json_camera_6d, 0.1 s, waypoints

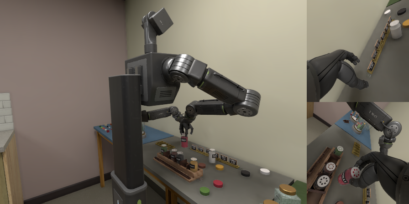R 195 202 1052, 4 100 9, -29 -8 95, 30, tips 13 15 104, 20 59 105, 5 58 105, -8 34 50, -15 29 52. L 252 236 1272, 4 99 11, -100 4 -7, 58, tips 12 -4 105, 20 -75 106, 5 -75 106, -8 -34 55, -17 -32 51. Base. Camera 1341, -3 -99 -11
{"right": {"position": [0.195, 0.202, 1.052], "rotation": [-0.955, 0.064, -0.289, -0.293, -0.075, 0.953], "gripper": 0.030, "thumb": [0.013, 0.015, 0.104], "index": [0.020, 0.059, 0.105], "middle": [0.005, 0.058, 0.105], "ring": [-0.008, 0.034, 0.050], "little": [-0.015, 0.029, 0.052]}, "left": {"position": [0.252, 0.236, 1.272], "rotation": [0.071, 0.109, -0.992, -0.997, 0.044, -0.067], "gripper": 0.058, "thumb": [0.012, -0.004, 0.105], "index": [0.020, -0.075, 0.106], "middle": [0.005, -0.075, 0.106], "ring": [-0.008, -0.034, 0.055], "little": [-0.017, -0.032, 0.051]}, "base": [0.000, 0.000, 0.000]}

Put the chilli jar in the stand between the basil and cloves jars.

{"right": {"position": [0.129, 0.194, 1.077], "rotation": [-0.999, 0.034, -0.007, -0.011, -0.113, 0.994], "gripper": 0.016, "thumb": [0.014, 0.039, 0.098], "index": [0.018, 0.047, 0.102], "middle": [0.005, 0.046, 0.101], "ring": [-0.008, 0.034, 0.050], "little": [-0.014, 0.029, 0.052]}, "left": {"position": [0.253, 0.236, 1.272], "rotation": [0.068, 0.113, -0.991, -0.997, 0.046, -0.063], "gripper": 0.059, "thumb": [0.013, -0.003, 0.105], "index": [0.020, -0.075, 0.106], "middle": [0.006, -0.075, 0.106], "ring": [-0.008, -0.034, 0.055], "little": [-0.017, -0.032, 0.051]}, "base": [0.000, -0.001, 0.000]}
